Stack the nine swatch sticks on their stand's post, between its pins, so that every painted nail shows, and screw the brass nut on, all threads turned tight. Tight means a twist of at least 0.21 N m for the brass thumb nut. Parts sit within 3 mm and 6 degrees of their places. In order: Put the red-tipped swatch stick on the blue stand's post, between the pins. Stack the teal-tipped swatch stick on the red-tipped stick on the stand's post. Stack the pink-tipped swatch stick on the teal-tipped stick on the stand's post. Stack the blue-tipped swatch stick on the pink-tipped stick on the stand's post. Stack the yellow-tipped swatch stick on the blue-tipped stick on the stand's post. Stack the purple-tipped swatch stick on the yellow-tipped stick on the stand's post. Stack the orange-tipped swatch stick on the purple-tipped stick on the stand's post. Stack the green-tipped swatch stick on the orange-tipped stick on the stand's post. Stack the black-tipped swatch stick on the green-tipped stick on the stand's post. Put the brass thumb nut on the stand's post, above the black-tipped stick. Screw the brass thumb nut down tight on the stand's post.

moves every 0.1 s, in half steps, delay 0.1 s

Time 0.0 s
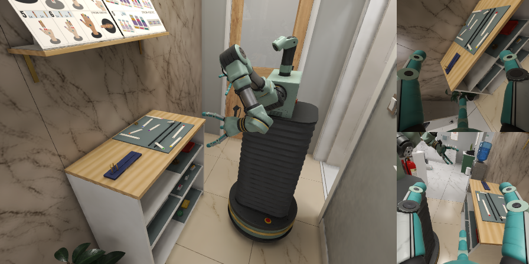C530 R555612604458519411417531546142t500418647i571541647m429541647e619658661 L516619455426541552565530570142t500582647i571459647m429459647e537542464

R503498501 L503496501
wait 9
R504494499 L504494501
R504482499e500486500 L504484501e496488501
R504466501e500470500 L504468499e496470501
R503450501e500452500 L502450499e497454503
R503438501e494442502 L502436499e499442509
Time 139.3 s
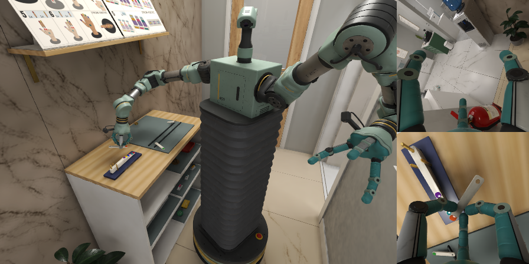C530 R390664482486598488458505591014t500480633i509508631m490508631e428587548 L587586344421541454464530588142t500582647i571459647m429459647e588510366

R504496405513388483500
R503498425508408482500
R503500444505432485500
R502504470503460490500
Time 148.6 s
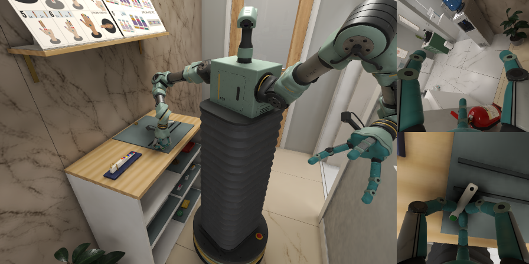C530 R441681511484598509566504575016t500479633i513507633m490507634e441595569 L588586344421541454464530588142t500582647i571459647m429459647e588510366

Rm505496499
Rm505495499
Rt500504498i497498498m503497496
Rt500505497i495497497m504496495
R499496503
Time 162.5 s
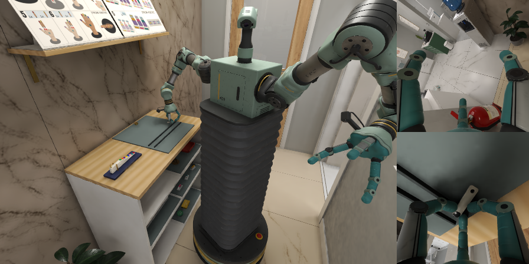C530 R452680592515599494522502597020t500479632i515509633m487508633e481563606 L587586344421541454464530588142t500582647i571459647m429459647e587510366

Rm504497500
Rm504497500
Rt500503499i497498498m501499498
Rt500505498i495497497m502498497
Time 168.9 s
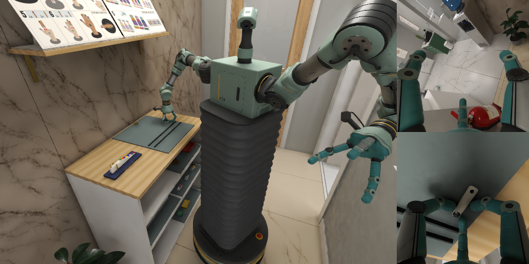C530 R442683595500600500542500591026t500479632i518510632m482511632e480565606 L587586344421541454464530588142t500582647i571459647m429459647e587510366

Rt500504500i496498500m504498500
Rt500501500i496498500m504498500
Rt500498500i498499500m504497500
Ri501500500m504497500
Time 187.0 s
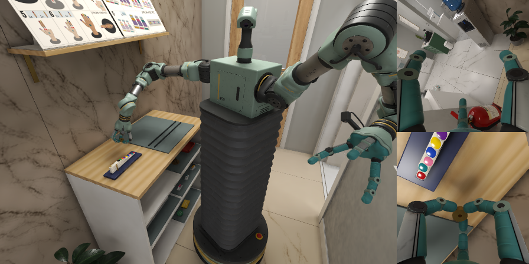C530 R385664493470595494406472521022t500479632i512503630m481512632e429577555 L587586344421541454464530588142t500582647i571459647m429459647e588510366

R503492337508456476500
R504494339511458473500
R505494347511460473500
R505496360512462474500
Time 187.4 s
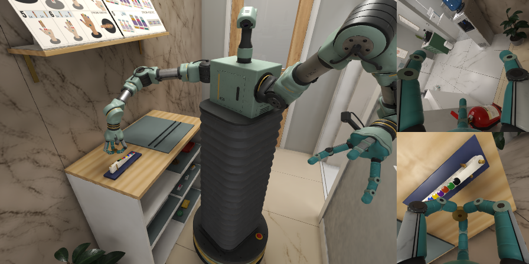C530 R385664462489599495401489492022t500479632i512503630m481512632e423578527 L587586344421541454464530588142t500582647i571459647m429459647e588510366

R505498390512470479500
R504502422508478482500
R502506459507488489500
R503508484
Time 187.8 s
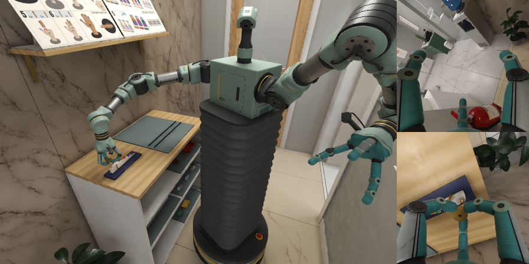C530 R386665449500600500402500479022t500479632i512503630m481512632e425580505 L588587343421541454464530588142t500582647i571459647m429459647e588510366

R502508499
hold
R501502504
hold
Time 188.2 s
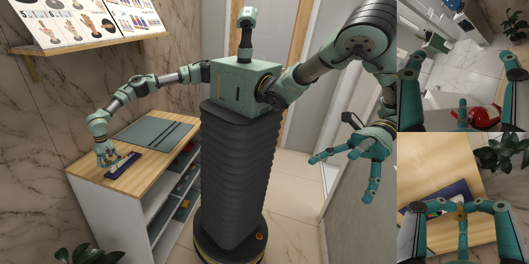C530 R386666449500600500402500479022t500479632i512503630m481512632e425581503 L588586344421541454464530588142t500582647i571459647m429459647e588510366

hold
Ri497499498
R501496504499500498500
R501496504
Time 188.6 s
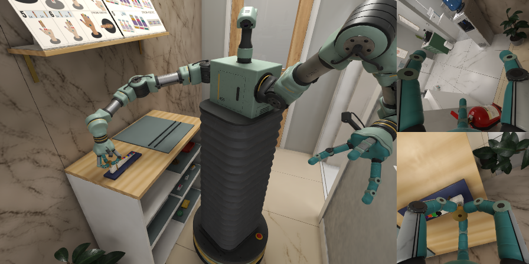C530 R386666449500600500402500479022t500479632i513502630m481512632e425582503 L588587343421541454464530588142t500582647i571459647m429459647e588510366

Ri497500499
hold
hold
R505498502501500502500
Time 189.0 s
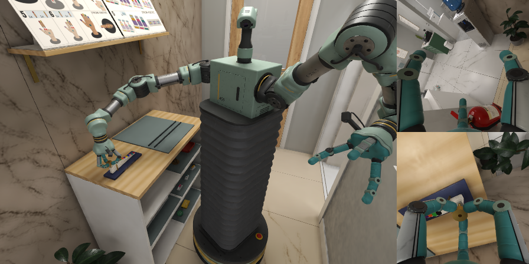C530 R386666449501600500402500479022t500479632i513502630m481512632e425582502 L588587343421541454464530588142t500582647i571459647m429459647e588510366

R507498502
R507500502
R503504503
R503506503
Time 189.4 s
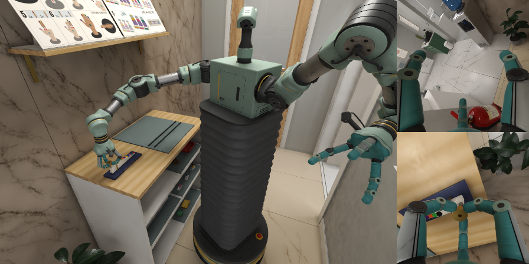C530 R387667449500600500402500479022t500479632i513502630m481512632e425582503 L588587343421541454464530588142t500582647i571459647m429459647e588510366

R501508504
R501506502
R501506502
R501506502
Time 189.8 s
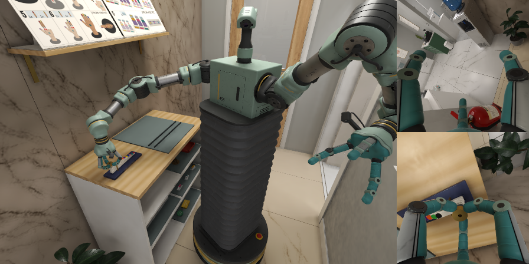C530 R387668449500600500402500479022t500479632i513502630m481512632e426583502 L588587343421541454464530588142t500582647i571459647m429459647e588510366

R503504503
R503502503
R503502503
Rm504496498
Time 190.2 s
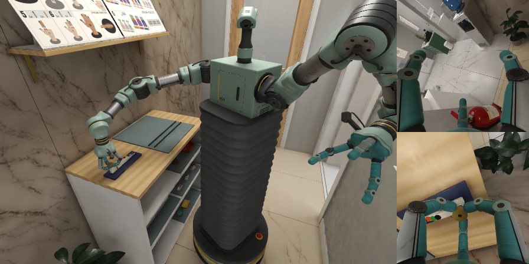C530 R387669449500600500402500479022t500479632i513502630m481512632e426583502 L588587344421541454464530588142t500582647i571459647m429459647e588510366

hold
R501498502m505496497
hold
Rm505497497
hold
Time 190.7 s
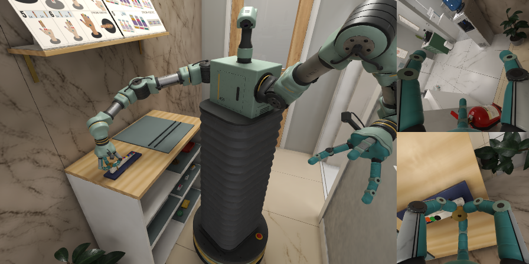C530 R387669449500600500402500479022t500479632i512502630m481512632e426584502 L588587344421541454464530588142t500582647i571459647m429459647e588510366

hold
R501498502500544500500t500504498i495498497m507495496
R498498505500588500500t500505497i494498496m508494495
R498498505500622500500
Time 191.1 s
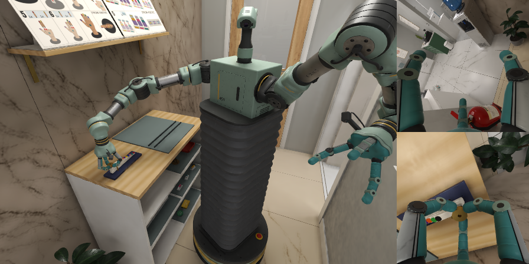C530 R386669449500600500400500509021t500479632i512501630m481512632e426584502 L588586344421541454464530588142t500582647i571459647m429459647e588510366

R496498508500630500500m508494495
R498498507500632500500i493498497m509494495
R499498509498632501500t500505497i492498496m510493494
R501498508498632501500t500506497i491497495m511492493
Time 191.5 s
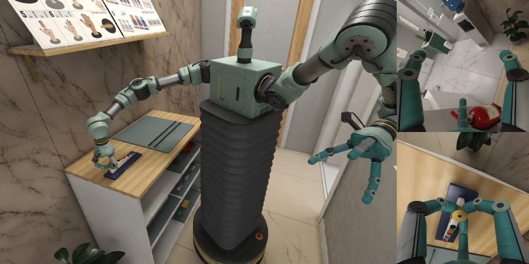C530 R386670450500600500428500570020t500480631i512501630m482512632e426585502 L588586344421541454464530588142t500582647i571459647m429459647e588510366

R501498508500632500500t500507497i490497494m511491493
R503498508500634500500
R505498509500634500500
R507498508500634500500
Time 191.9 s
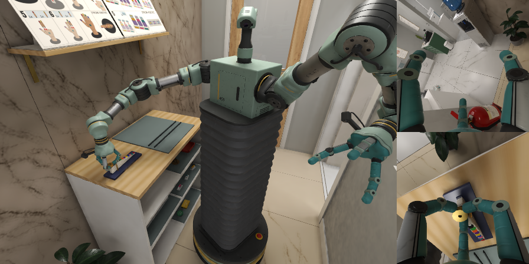C530 R386670451500600500499500600020t500480632i512501630m482512632e426586504 L588586344421541454464530588142t500582647i571459647m429459647e588510366

R506498506500634500500m510490492
R508498505500632500500
R508498505500632500500
R510498503500632500500
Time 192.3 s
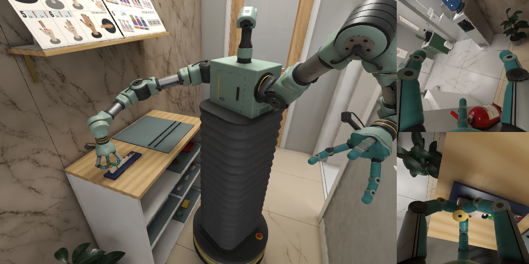C530 R387670452500600500570500571020t500480632i512501630m482512632e426587506 L588586344421541454464530588142t500582647i571459647m429459647e588510366

R509498501500634500500
R508498499500634500500
R508498499500634500500
R508498497500632500500
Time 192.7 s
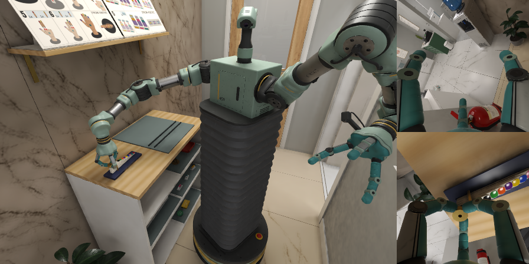C530 R388670452500600500600500500020t500480632i512501630m483512632e426589508 L588586344421541454464530588142t500582647i571459647m429459647e588510366

R507498495500632500500
R507498495500632500500
R504498494500634500500t500507496i490499494m509490493
R504498494500634500500
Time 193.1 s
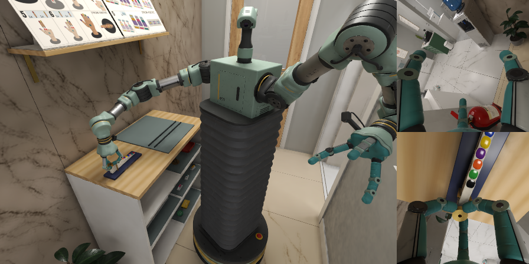C530 R389670451500600500564500423020t500480632i512501630m482511632e426591508 L588586344421541454464530588142t500582647i571459647m429459647e588510366

R502498493500634500500
R500498494500632500500
R498498494500632500500
R497498497500632500500
